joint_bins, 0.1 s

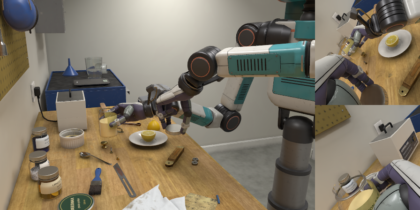R joints -2 13 15 115 -27 -53 116, 513 -448 113, 93 -5 -36, -6 -100 0, 53, tips 18 11 124, 19 79 123, 3 78 123, -13 77 119, -28 67 108. L joints 91 11 -97 87 -82 47 166, 468 -175 161, 0 -1 -100, -7 100 -1, 44, tips 15 -16 122, 24 -75 123, 7 -75 124, -8 -28 65, -17 -30 57. Torso joints 498. Camera 1012 337 445, -66 -70 -28, -73 68 1

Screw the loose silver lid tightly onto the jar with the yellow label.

124 127 123 134 128 128 127 104 128 128 128 128 128 128 128 128 128 128 128 128 128 128 128 129 136 127 135 126 127 131 79 128 128 128 128 128 128 128 128 128 128 127 127 128 128 128 128
